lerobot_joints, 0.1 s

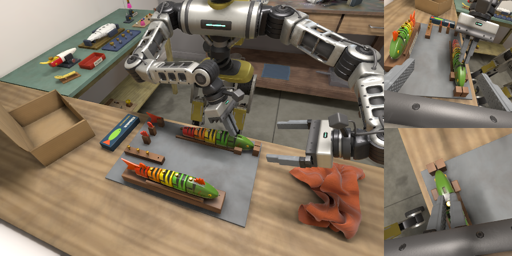R joints 74 3 -75 87 -109 75 1, 433 150 88, 12 46 -88, 98 -20 3, 9. L joints 81 52 -81 53 -28 96 -95, 508 276 165, -12 -92 -38, -99 13 0, 110. Torso joints 395. Base. Camera 899 217 595, -63 -29 -72, -34 94 -7
{"right_j1.pos": 74.3, "right_j2.pos": 3.2, "right_j3.pos": -74.8, "right_j4.pos": 86.9, "right_j5.pos": -109.0, "right_j6.pos": 74.6, "right_j7.pos": 0.5, "right_grip.pos": 8, "left_j1.pos": 80.6, "left_j2.pos": 52.5, "left_j3.pos": -81.4, "left_j4.pos": 52.6, "left_j5.pos": -27.9, "left_j6.pos": 96.0, "left_j7.pos": -95.3, "left_grip.pos": 100, "t1.pos": 394.6, "forward.pos": 0.0, "left.pos": 0.0, "turn_left.pos": 0.0}

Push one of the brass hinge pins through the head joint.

{"right_j1.pos": 74.0, "right_j2.pos": 3.2, "right_j3.pos": -75.0, "right_j4.pos": 86.8, "right_j5.pos": -109.2, "right_j6.pos": 74.3, "right_j7.pos": 0.5, "right_grip.pos": 0, "left_j1.pos": 80.6, "left_j2.pos": 52.5, "left_j3.pos": -81.4, "left_j4.pos": 52.6, "left_j5.pos": -27.9, "left_j6.pos": 96.0, "left_j7.pos": -95.3, "left_grip.pos": 100, "t1.pos": 394.7, "forward.pos": 0.0, "left.pos": 0.0, "turn_left.pos": 0.0}
